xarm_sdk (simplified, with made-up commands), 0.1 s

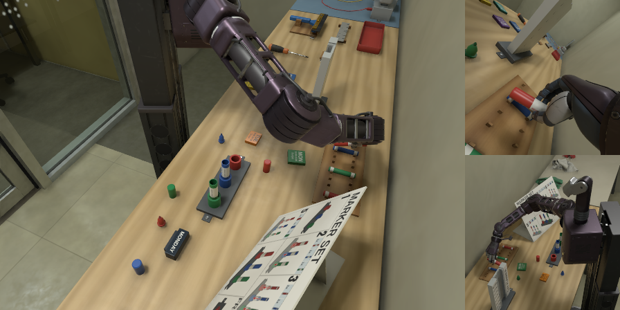R 502 -204 77, 17 14 -97, 32 93 19, 17, tips 13 24 105, 20 53 106, 5 54 105, -8 34 50, -18 33 45. Base. Camera 101 -842 695, 3 69 -73, 100 -2 2
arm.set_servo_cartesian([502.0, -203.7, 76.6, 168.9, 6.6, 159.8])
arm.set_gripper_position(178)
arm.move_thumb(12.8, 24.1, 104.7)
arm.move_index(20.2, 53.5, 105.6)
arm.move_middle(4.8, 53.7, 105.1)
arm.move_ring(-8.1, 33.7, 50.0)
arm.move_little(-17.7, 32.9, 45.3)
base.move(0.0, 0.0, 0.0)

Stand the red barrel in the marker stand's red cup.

arm.set_servo_cartesian([507.1, -182.8, 92.0, 160.4, 21.4, 158.7])
arm.set_gripper_position(24)
arm.move_thumb(13.9, 37.0, 101.3)
arm.move_index(19.1, 46.6, 103.7)
arm.move_middle(5.0, 48.7, 103.3)
arm.move_ring(-8.1, 34.2, 48.5)
arm.move_little(-17.4, 32.9, 44.6)
base.move(0.2, -0.1, 0.0)
